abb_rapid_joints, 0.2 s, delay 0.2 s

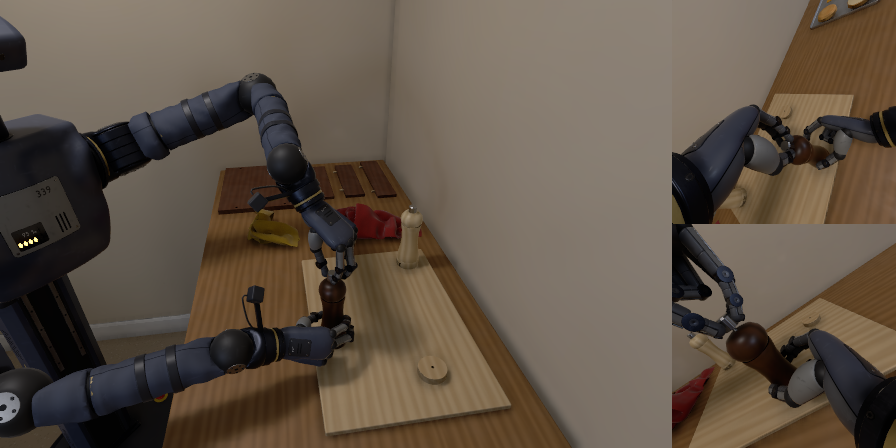R joints 50 -2 -63 61 -122 18 -120, 613 239 934, -10 93 -36, 99 11 1, 39, tips 16 17 124, 24 71 125, 7 73 125, -10 43 56, -22 42 51. L joints 117 50 -119 101 76 -54 53, 607 244 1050, 0 2 -100, -100 8 1, 10, tips 16 -34 124, 24 -59 125, 6 -59 125, -10 -42 56, -22 -42 51. Torso joints 703. Base. Camera 929 -284 1537, -43 74 -52, 86 50 -1
T_ROB_R: MoveAbsJ [50.3,-2.0,-62.8,60.5,-121.6,17.7,-120.0], vmax, fine, tool0;
T_ROB_R: g_MoveTo 39.4;
T_ROB_R: Set_thumb [16.0,17.4,124.3];
T_ROB_R: Set_index [24.0,70.8,125.2];
T_ROB_R: Set_middle [7.1,72.7,125.4];
T_ROB_R: Set_ring [-9.7,43.1,55.8];
T_ROB_R: Set_little [-22.0,42.1,51.0];
T_ROB_L: MoveAbsJ [116.9,49.7,-119.2,100.7,76.0,-54.2,52.5], vmax, fine, tool0;
T_ROB_L: g_MoveTo 9.7;
T_ROB_L: Set_thumb [16.4,-34.0,123.6];
T_ROB_L: Set_index [24.5,-58.7,125.1];
T_ROB_L: Set_middle [6.2,-58.8,125.1];
T_ROB_L: Set_ring [-9.8,-41.8,56.3];
T_ROB_L: Set_little [-21.9,-41.5,51.4];
Set_torso [703.4];
Set_base [0.0,0.0,0.0];

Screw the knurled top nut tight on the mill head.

T_ROB_R: MoveAbsJ [50.2,-2.1,-63.4,59.6,-121.0,17.6,-120.8], vmax, fine, tool0;
T_ROB_R: g_MoveTo 24.4;
T_ROB_R: Set_thumb [14.1,57.4,111.3];
T_ROB_R: Set_index [21.1,49.4,118.2];
T_ROB_R: Set_middle [5.6,52.6,118.3];
T_ROB_R: Set_ring [-9.8,43.3,55.6];
T_ROB_R: Set_little [-21.4,41.3,50.9];
T_ROB_L: MoveAbsJ [107.7,53.6,-107.7,89.5,105.5,-50.0,-8.4], vmax, fine, tool0;
T_ROB_L: g_MoveTo 0.0;
T_ROB_L: Set_thumb [16.5,-54.9,115.5];
T_ROB_L: Set_index [21.7,-46.4,120.3];
T_ROB_L: Set_middle [5.5,-48.5,119.6];
T_ROB_L: Set_ring [-9.8,-42.4,55.9];
T_ROB_L: Set_little [-21.6,-41.5,51.3];
Set_base [0.2,0.0,0.0];
